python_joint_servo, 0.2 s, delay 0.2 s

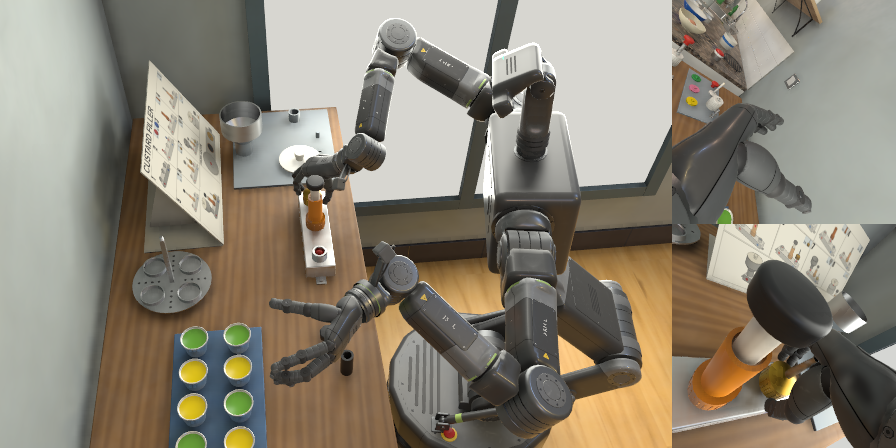R joints 116 24 -114 115 58 -84 115, 504 -83 64, 13 -5 -99, 94 -32 14, 53, tips 15 13 125, 24 81 126, 6 81 125, -10 39 63, -21 39 57. L joints 3 91 29 119 18 -81 159, 476 559 399, 98 19 2, 18 -98 3, 96, tips 15 12 123, 21 -106 124, 4 -106 125, -13 -107 122, -28 -104 102. Torso joints 226. Base. Camera 342 1149 1302, 6 -68 -73, -99 -10 1
right.servo_j([2.026, 0.413, -1.988, 2.003, 1.005, -1.473, 1.999])
right.gripper.move(0.053)
right.move_thumb(0.015, 0.013, 0.125)
right.move_index(0.024, 0.081, 0.126)
right.move_middle(0.006, 0.081, 0.125)
right.move_ring(-0.010, 0.039, 0.063)
right.move_little(-0.021, 0.039, 0.057)
left.servo_j([0.054, 1.586, 0.511, 2.084, 0.317, -1.411, 2.780])
left.gripper.move(0.096)
left.move_thumb(0.015, 0.012, 0.123)
left.move_index(0.021, -0.106, 0.124)
left.move_middle(0.004, -0.106, 0.125)
left.move_ring(-0.013, -0.107, 0.122)
left.move_little(-0.028, -0.104, 0.102)
torso.move(0.226)
base.move(0.000, 0.000, 0.000)

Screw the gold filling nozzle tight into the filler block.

right.servo_j([2.068, 0.697, -2.079, 2.065, 0.924, -0.804, 1.280])
right.gripper.move(0.054)
right.move_ring(-0.010, 0.040, 0.065)
right.move_little(-0.022, 0.039, 0.060)
left.servo_j([0.051, 1.583, 0.508, 2.082, 0.313, -1.409, 2.781])
torso.move(0.228)
